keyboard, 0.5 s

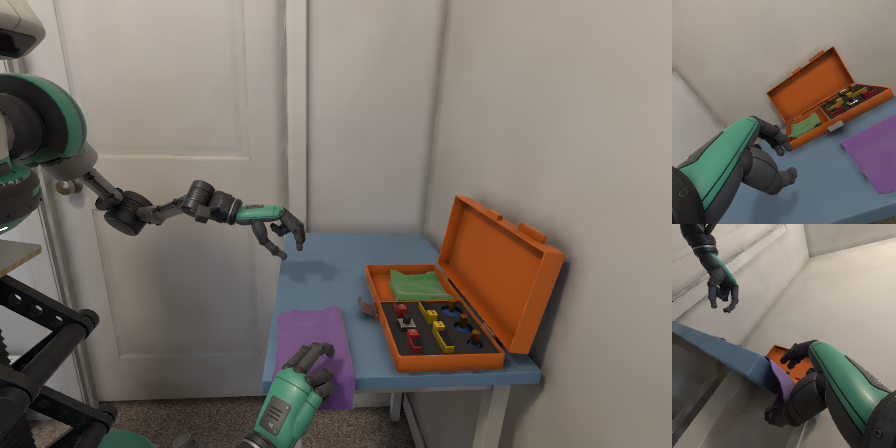R -18 422 490, 51 34 79, 19 -94 29, 70, tips 15 4 125, 24 89 125, 6 90 126, -10 40 66, -21 39 59. L -93 310 760, 54 84 -1, -84 53 -14, 25, tips 15 -27 124, 24 -66 126, 7 -67 125, -10 -40 66, -21 -39 60. Base. Camera 1175, 1 31 95, 100 -3 0

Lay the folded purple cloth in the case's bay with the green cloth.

R> r11 s10
